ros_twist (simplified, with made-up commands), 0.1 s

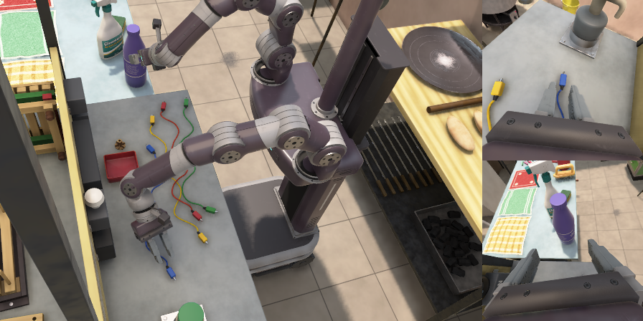R 443 -316 203, 13 -70 -70, -99 -16 -2, 94. L 535 299 51, -20 67 -71, 96 28 0, 27. Base. Camera 669 806 1324, -29 -49 -82, -94 31 14

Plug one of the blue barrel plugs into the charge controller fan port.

right_twist: {linear: {x: 0.000, y: 0.000, z: 0.000}, angular: {x: 0.00, y: 0.00, z: 0.00}}
right_gripper: {position: 0.094}
left_twist: {linear: {x: -0.005, y: 0.048, z: -0.047}, angular: {x: 0.00, y: 0.00, z: 0.00}}
left_gripper: {position: 0.027}
cmd_vel: {linear: {x: 0.000, y: 0.000}, angular: {z: 0.00}}
